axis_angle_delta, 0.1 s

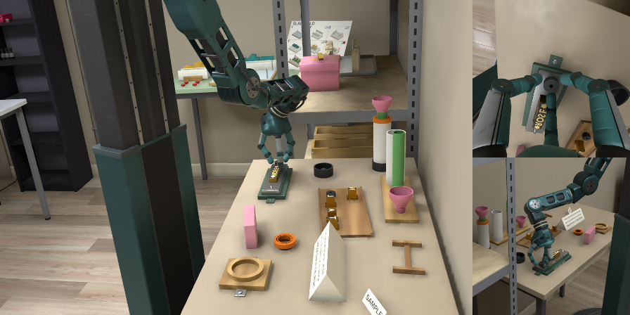R 22 411 49, 0 0 -100, 98 18 0, 34, tips 0 -25 152, 22 13 152, -22 12 152. Base. Camera 850 -805 647, -59 72 -36, 79 60 -10

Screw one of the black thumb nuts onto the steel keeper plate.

position: 0.0 0.0 -0.3; rotation: -0.02 0.01 1.00 22.7; gripper: 2.5; thumb: 0.0 0.5 0.0; index: -0.3 -0.2 0.0; middle: 0.3 -0.2 0.0
